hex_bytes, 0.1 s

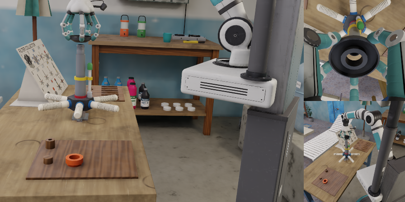R -272 154 1425, 0 100 0, -35 0 -94, 82, tips 0 -49 146, 45 -15 146, 29 39 146, -29 39 146, -47 -15 146. Base. Camera 482, 2 27 96, 100 -6 0

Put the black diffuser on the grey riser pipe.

7FB7FB805800800800932800800800800800800800800800800800800800800800800800800
